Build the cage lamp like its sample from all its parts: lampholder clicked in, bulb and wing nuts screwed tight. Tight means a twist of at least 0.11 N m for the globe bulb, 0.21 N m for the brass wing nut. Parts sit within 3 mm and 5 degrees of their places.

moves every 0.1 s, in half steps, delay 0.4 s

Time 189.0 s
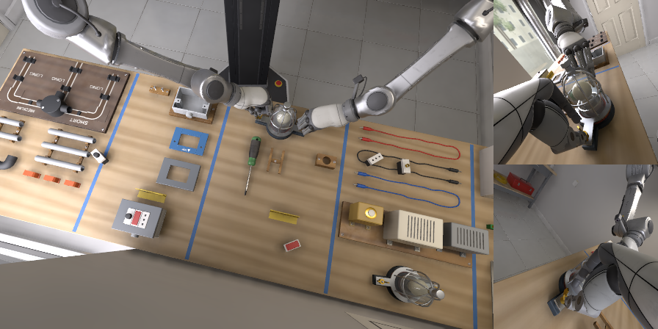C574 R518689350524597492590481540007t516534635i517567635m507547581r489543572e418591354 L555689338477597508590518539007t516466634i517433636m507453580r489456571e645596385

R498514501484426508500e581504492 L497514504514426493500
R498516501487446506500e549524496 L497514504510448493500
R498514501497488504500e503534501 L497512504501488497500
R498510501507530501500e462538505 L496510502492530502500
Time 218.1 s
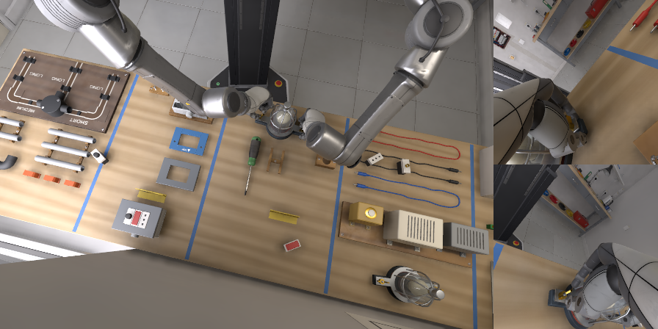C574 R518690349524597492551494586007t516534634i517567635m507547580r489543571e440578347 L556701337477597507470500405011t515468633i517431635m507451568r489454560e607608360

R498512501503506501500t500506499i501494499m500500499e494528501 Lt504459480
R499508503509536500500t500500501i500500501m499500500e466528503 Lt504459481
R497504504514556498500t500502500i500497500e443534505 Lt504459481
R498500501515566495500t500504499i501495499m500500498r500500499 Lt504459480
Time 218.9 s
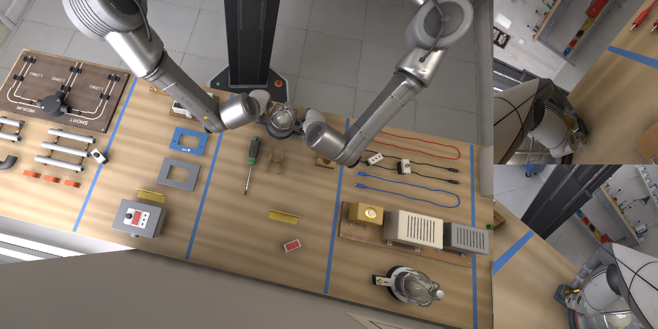C574 R518695350522597493545496589002t516537634i517564635m506547580r489543571e440585347 L556701337476597507470500405011t515469633i517431635m507451568r489454560e607608360

R501498502514568493500 Lt504459480
R498500501511558495500 Lt504459480
R498498501509546496500t500502500 Lt504459480
R501498502505530496500 Lt504459480
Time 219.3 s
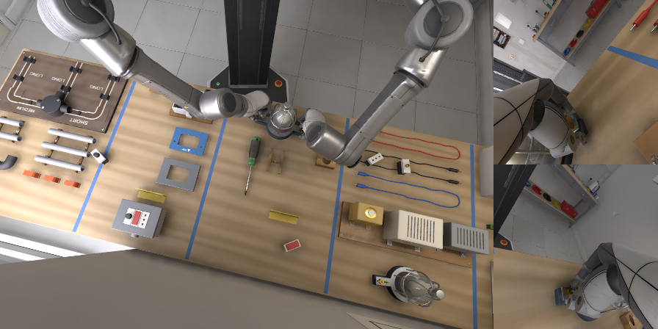C574 R518694350522597494585484550005t516535634i517565636m506547581r489543572e422593352 L556701337477597507470500405011t515469633i517431635m507451568r489454560e607608360

R501500502501512497500i499500499 Lt504459480
Lt504459480
R503498501t500503500i499499499 Lt504459480
Lt504459480
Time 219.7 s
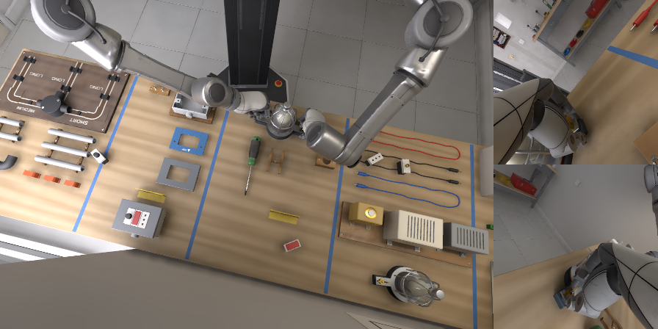C574 R517694350523597493596479517007t516534635i517566636m506547581r489543572e411603359 L556701337477597507470500405011t515469633i517432635m507451568r489454560e607608360

R503498501502508499500 Lt504459480
R503498501505522497500 Lt504459480
R501498502509540496500t501504499 Lt504459480
R502500504512554497500 Lt504459480
R502500504513562496500t501505498i499499500 Lt504459480
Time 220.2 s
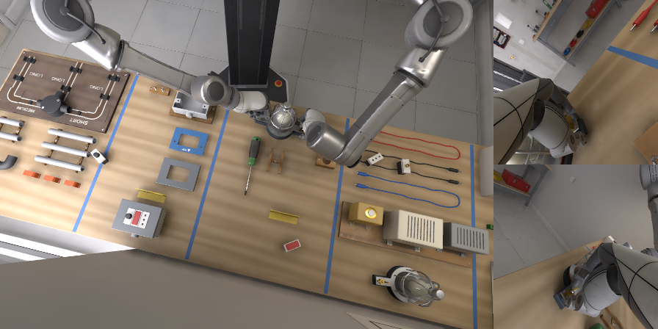C574 R517695350523597493596478516006t516534635i517566635m506547581r489543572e410604360 L556701337477597507470500405011t515469633i517431635m507451568r489454560e607608360

R501498502515568495500t501506498 Lt504459480
R499498503515568495500 Lt504459480
R499498503513564494500t501507498i499498500 Lt504459480
R501498502511556495500t501508498e507568548 Lt504459480
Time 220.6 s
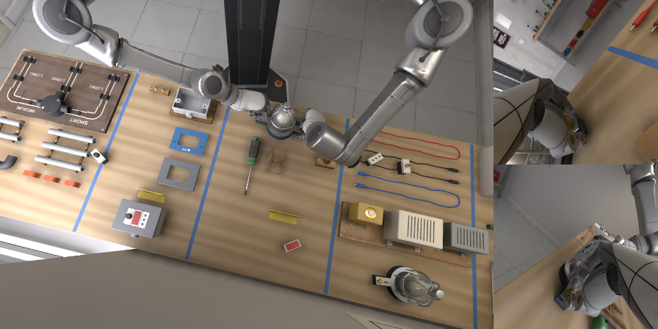C574 R518695350523597493596476484008t516533635i517566635m506547581r489543572e403617370 L556701337477597507470500405011t515469633i517432635m507451568r489454560e607608360

R501500502509544496500 Lt504459480
R501500502505530497500t502509497 Lt504459480
Rt502511497i499498499 Lt504459480
Lt504459480
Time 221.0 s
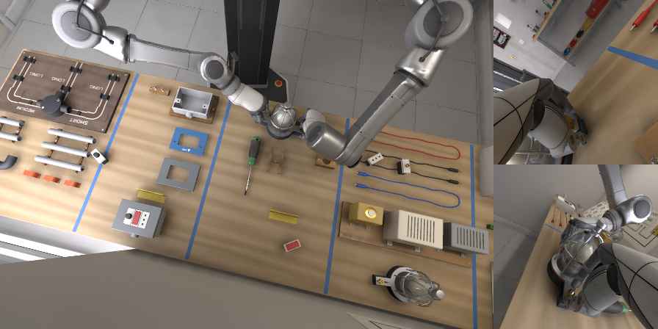C574 R518695350523597493576478439008t516533635i517566636m506547581r489543572e402634382 L556701337477597507470500405011t515469633i517432635m507451568r489454560e607608360

Rt502512497 Lt504459480
R498498501t502513497 Lt504459480
Ri498498499 Lt504459480e490494494
Rt502514497 Lt504459480e484478485
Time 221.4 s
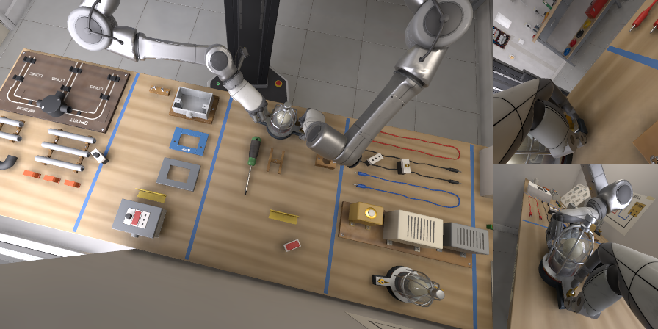C574 R518695350524597492565479427008t515532635i517566636m506547581r489543572e403639385 L556701337477597507470500405011t515469633i517432635m507451568r489454560e607608360

R500498500i498497499 Lt504459480e480468481
Lt504459480e477466480
Rt503514496 Lt504459480e473466480
Rt503515495 Lt504459480e474470483
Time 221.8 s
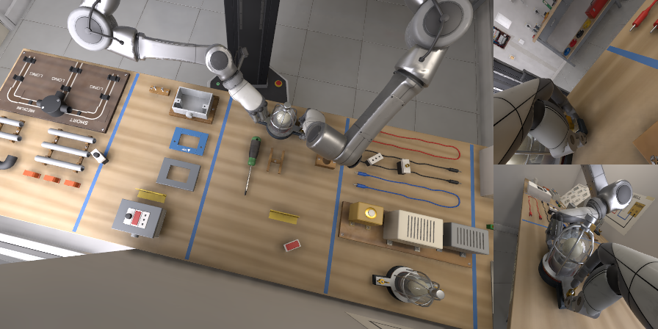C574 R518695350523597492565479427008t516533635i517566636m506547581r489543572e403639386 L556701337477597507470500405011t515469633i517432635m507451568r489454560e606605359

Lt504459480
Rt503515495i498496499 Lt504459480
Rt503515495 Lt504459480
Lt504459480
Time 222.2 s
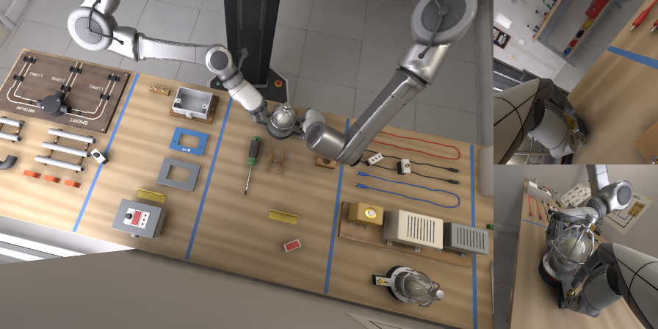C574 R518695350523597492565479427007t516533635i517566636m506547581r489543572e403639385 L556701337477597507470500405011t515469633i517432635m507451568r489454560e602597355

Rt503516496i499495499 Lt503459480
R500498500500498500500t503514496i499497499 Lt502470488i506530487
R500494500496482502500 Lt500491498i501509498
R503490501493466503500 Lt500500499i500499500
R503482501491458504500 Lt500500499
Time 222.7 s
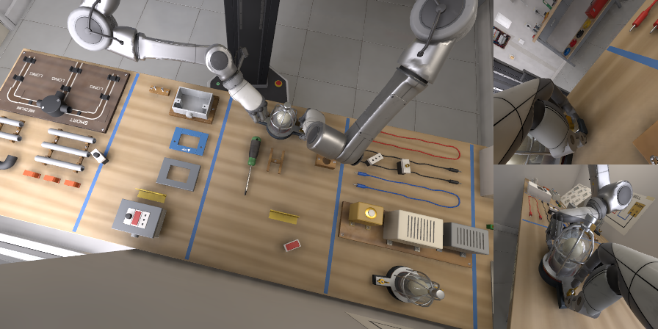C574 R518695350523597492565479427007t516534634i517566636m506547581r489543572e403639385 L556701337477597507470500405011t515469633i517432635m507451568r489454560e601596355

R501474502492466502500t502510496i498498498 Lt500500499i500499500
R497474504502508499500t501504498i498503499e494488496 L503494501i500499500
R493482508513550496500t498490501i498509500e501540530 L505484502t500502500i501497500
R489490510517568494500t497480503i499513501e514570547 L504470503t499506501i500492500m500501504r500501504
